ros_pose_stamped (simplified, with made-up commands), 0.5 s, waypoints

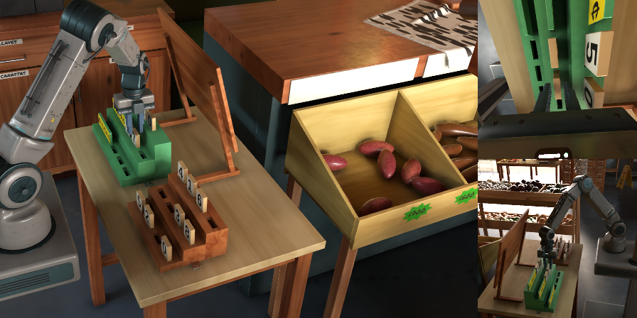R 440 323 132, 0 -1 -100, 100 3 0, 22. Base. Camera 44 -1117 1103, 38 72 -58, 90 -42 7
pose: {position: {x: 0.4403, y: 0.3230, z: 0.1322}, orientation: {x: 0.695, y: 0.719, z: -0.004, w: 0.002}}
gripper: {position: 0.0217}
base: {forward: 0.0000, left: 0.0000, turn_left: 0.000}

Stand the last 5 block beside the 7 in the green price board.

pose: {position: {x: 0.4231, y: 0.2543, z: 0.1753}, orientation: {x: 0.695, y: 0.719, z: -0.003, w: 0.001}}
